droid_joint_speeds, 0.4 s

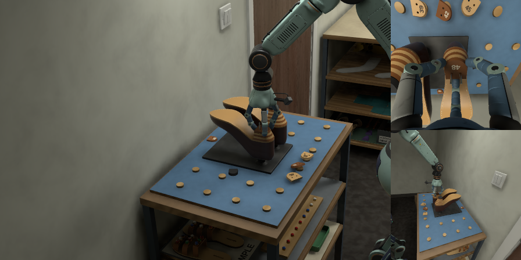R joints -16 26 105 -1 44 -43, 455 138 160, -2 1 -100, 51 86 0, 44, tips 0 -30 146, 26 14 146, -26 15 146. Torso joints 309. Base. Camera -188 1582 1001, 47 -75 -47, -86 -50 -7

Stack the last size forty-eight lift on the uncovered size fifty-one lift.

[0.00, 0.00, 0.00, 0.00, 0.00, 0.00, 0.65, 0.000, -0.007, 0.000, 0.011, 0.003, 0.001, -0.009, 0.005, 0.001, 0.000, 0.000, 0.000, 0.000]
